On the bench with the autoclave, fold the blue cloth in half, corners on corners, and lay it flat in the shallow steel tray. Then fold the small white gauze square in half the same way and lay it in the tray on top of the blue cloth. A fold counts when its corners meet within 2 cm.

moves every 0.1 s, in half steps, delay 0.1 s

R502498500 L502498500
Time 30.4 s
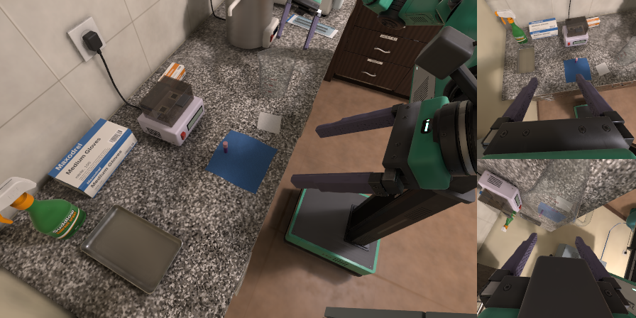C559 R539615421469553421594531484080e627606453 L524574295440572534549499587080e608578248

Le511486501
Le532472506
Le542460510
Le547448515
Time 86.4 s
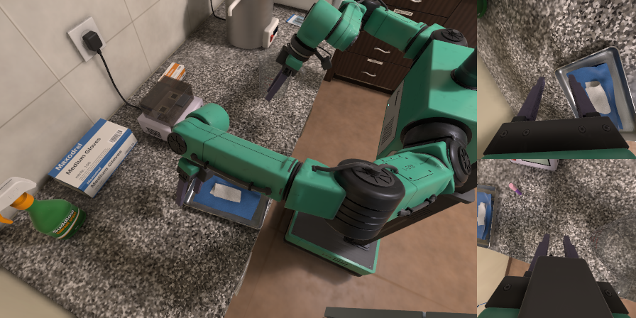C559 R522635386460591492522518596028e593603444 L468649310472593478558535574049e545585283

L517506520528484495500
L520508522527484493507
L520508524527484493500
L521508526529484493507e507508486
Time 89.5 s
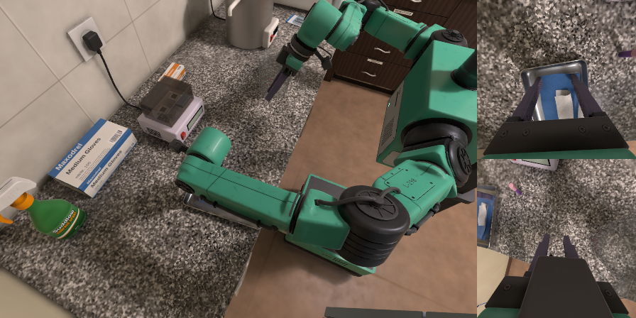C559 R522635386460591492522518596028e593604444 L475659320482598511539497592060e547591276

hold
L504504501
hold
hold
L502504501502500500503
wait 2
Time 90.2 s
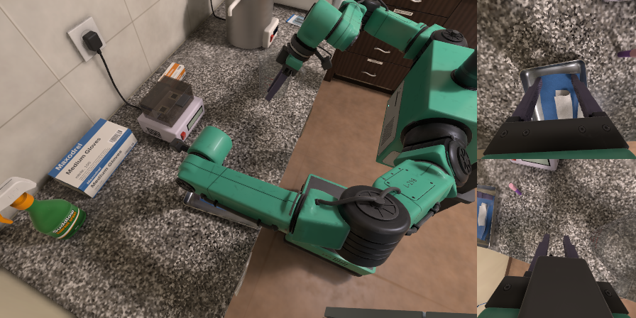C559 R522635386460591492522518596028e593604444 L475659321481598511539497592062e547591275

L504504499500500498497
hold
hold
hold
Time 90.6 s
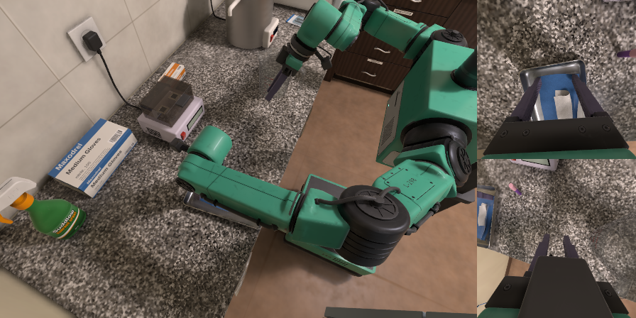C559 R522635386460591492522518596028e593604444 L475659321482598511539497592060e547591276

L502506500500500498500
L502506500498500499500
L504506499
L504508499500500500503
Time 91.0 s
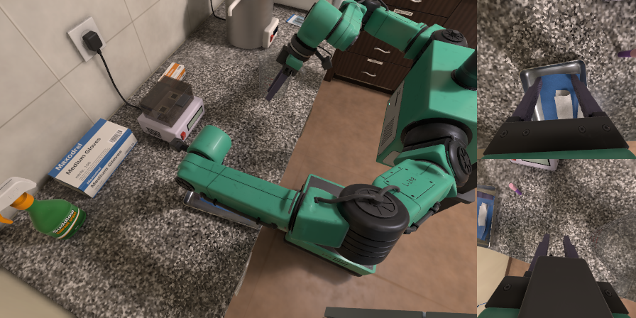C559 R522635386460591492522518596028e593604444 L475659321482598509539499592060e547591276

L504508499502500500503
L504508499501500498503
hold
L501508498500500498497
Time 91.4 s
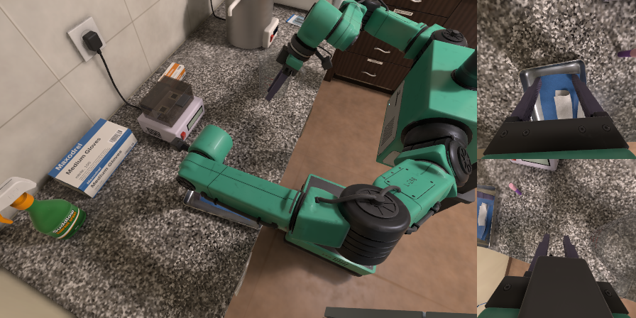C559 R522635386460591492522518596028e593604444 L476659321481598509539498592063e547591276

hold
hold
L504508499502500500500
hold
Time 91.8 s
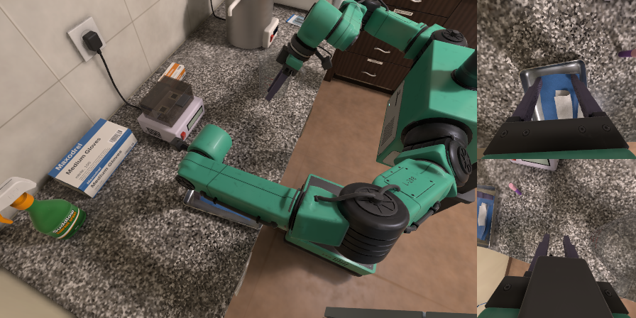C559 R522635386460591492522518596028e593604444 L475659321481598509539499592060e547591276

hold
L502508500501500498497
L501506498
L501504496500500498495
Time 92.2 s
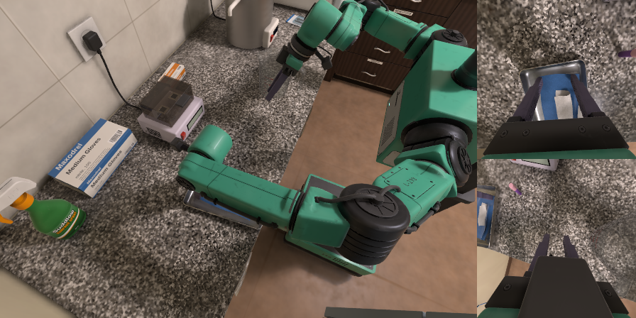C559 R522635386460591492522518596028e593604444 L475659321481598510539498592057e547591276

L501504494
L501506494
L500506492
L500506492
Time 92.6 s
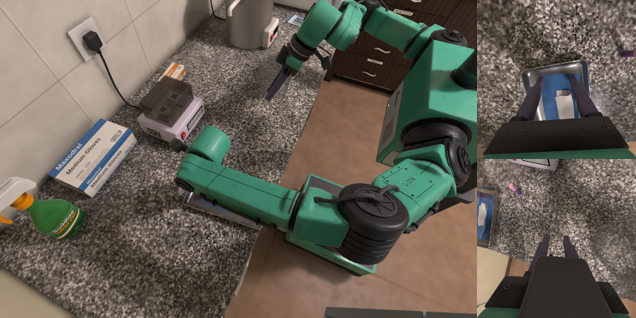C559 R522635386460591492522518596028e593604444 L475659319482598509539499592053e547591276

L500508492
L500508490
hold
hold
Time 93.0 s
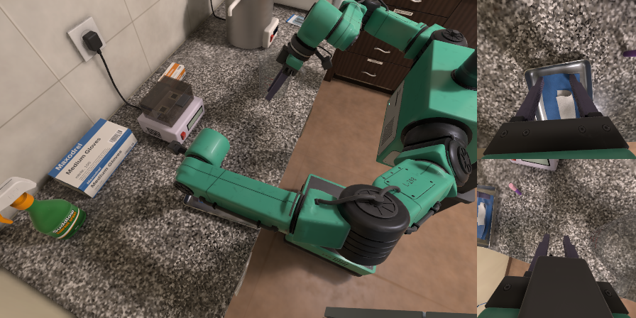C559 R522635386460591492522518596028e593604444 L474659318481598509539499592053e547591276

hold
L503496497
L503484497
L504472499e503482503
L504466501
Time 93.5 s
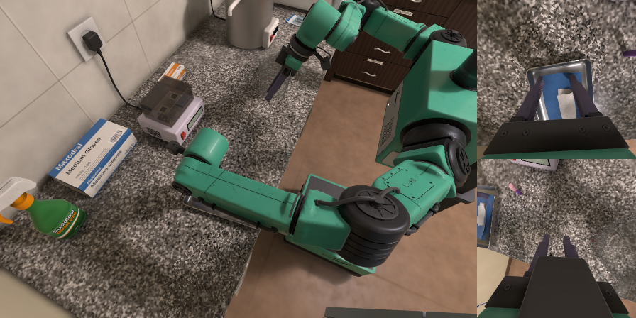C559 R521635386460591492522518596028e593604444 L474657318482598509539498592053e547591276

L507466502
L506470501
L502482500
hold
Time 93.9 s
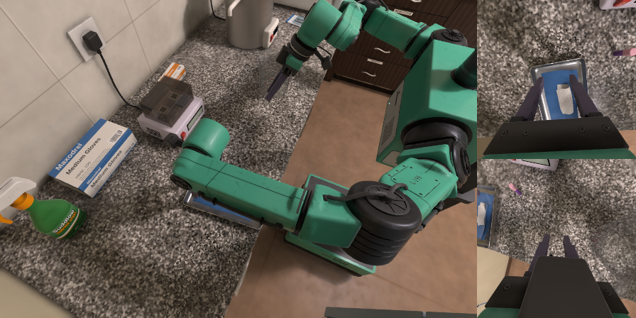C559 R522635386460591492522518596028e593603444 L475650318482598509539498592053e548587276

hold
hold
L518488500490512502493
L533480500483524504484
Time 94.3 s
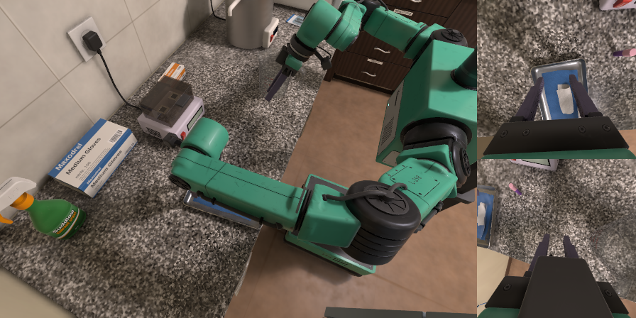C559 R522635386460591492522518596028e593603444 L476650318482598507542501591053e549586275

L539476501478528503500
L541474498476528504476
L541474498476528504500
L541478498476528504491
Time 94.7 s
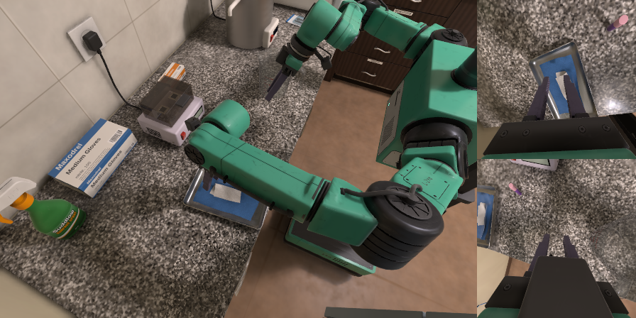C559 R522635386460591492522518596028e593603444 L484645317478597495560518578029e552583273

L541480498476528504500
L541482500476528502500
L539488501475526500500
L539492499474526496500
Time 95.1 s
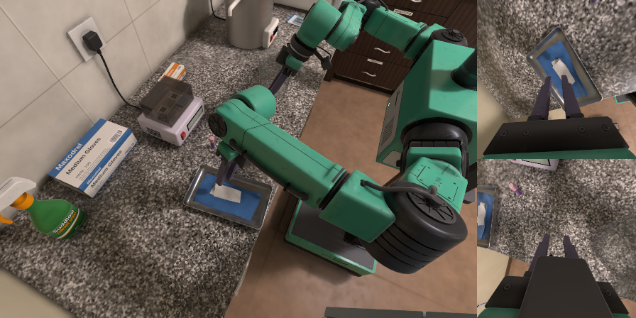C559 R522635386460591492522518596028e593603444 L493641317474595482575532558020e555579273

L539494499474526494500
L539496499476526496500
L539498499476526496500
L539500499474524496500
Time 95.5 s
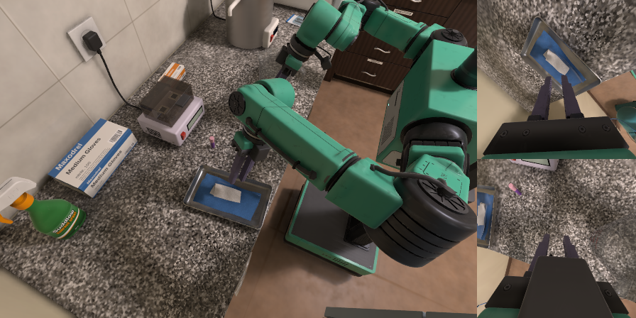C559 R522635386460591492522518596028e593603444 L500641317472592471584538538020e555577274

L539502499474524496500e496490516
L539506501474526494500
L539508499473524492500
L541508498474522488500
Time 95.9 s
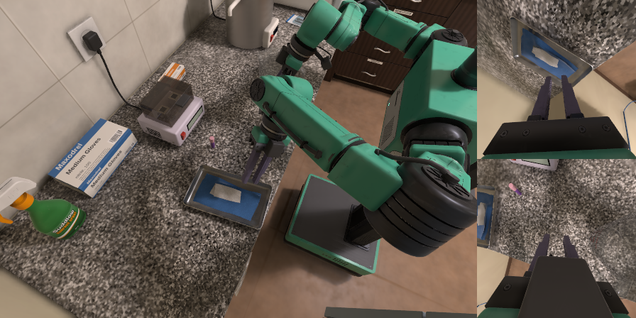C559 R522635386460591492522518596028e593603444 L509642316468585458591539510020e555573278

L541512500474522488500
L541514500472522488500
L541514500472522488500
L539516501474520488500
